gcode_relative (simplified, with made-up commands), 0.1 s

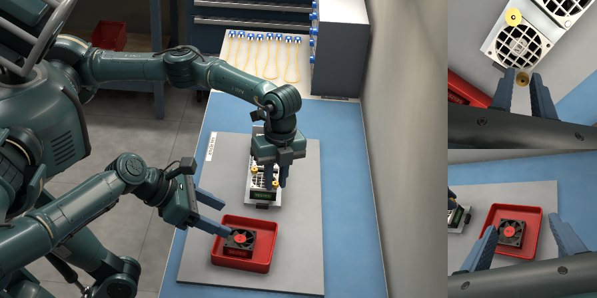R 483 -214 136, 80 20 -57, 24 -97 0, 68. L 585 -8 69, 0 0 -100, 91 41 0, 22. Base. Camera 563 -1094 917, -7 81 -58, 99 10 2

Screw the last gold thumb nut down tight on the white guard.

T2 G91 G1 X0.0 Y0.0 Z0.0 A0.1 B0.0 C2.5 S21.8
